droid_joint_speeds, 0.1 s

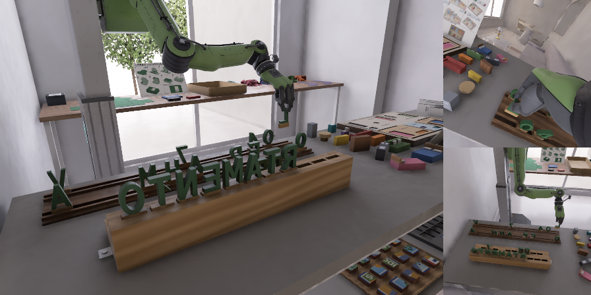R joints 2 41 93 -88 96, 436 -522 138, 16 -7 -98, -2 -100 7, 1, tips 15 36 124, 16 60 125, 6 44 72, -10 40 64. Torso joints 815. Base. Camera -223 -1233 321, 46 83 -32, 87 -50 -3

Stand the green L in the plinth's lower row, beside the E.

[0.01, 0.01, 0.01, -0.02, -0.01, 1.00, 0.000, 0.000, 0.000, 0.000, 0.000, 0.000, 0.000, 0.000, 0.000, 0.000, 0.000, 0.000, 0.000, 0.000, 0.000, 0.00]
